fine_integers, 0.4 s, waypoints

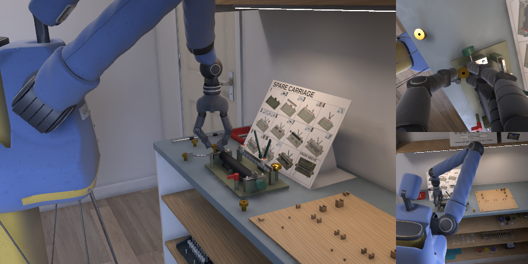R 580 -16 95, 0 1 -100, 97 -22 0, 17, tips 0 -20 177, 15 20 178, -15 19 178. Base. Camera 323 -1454 597, 13 94 -30, 99 -15 -5
58049,-1634,9500,-24528,-19559,-59,1732,0,-2026,17665,1517,1987,17788,-1517,1926,17814,0,0,0

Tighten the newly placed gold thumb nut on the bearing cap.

58077,-1645,9470,-22555,-21769,-53,0,0,-1277,17380,1517,1442,17601,-1517,1375,17626,-1,1,1
